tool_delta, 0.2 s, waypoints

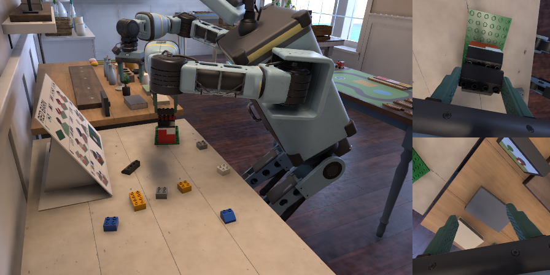R -312 382 1340, -1 100 -1, -98 0 19, 77. L -142 438 1134, 0 100 0, 100 0 8, 62. Base. Camera 561, 1 44 90, 100 -3 0

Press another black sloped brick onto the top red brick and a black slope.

R500500500 L502501503501501499490
